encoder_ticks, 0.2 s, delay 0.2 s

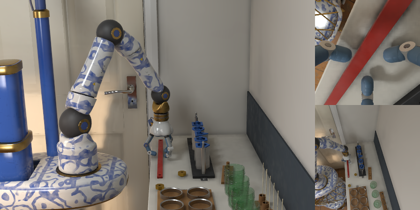R joints -45 24 -9 124 6 32 32, 358 222 11, 0 0 -100, 100 -1 0, 45, tips 0 -31 133, 27 15 132, -27 15 133. Torso joints 463. Base. Camera 361 -1640 720, -1 97 -26, 100 0 -3
1540,2322,1947,3460,2119,2416,2409,45,0,-31,133,27,15,132,-27,15,133,463,0,0,2048

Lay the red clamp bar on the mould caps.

1545,2340,1951,3462,2123,2396,2404,32,0,-24,133,20,11,133,-20,11,133,463,0,0,2048
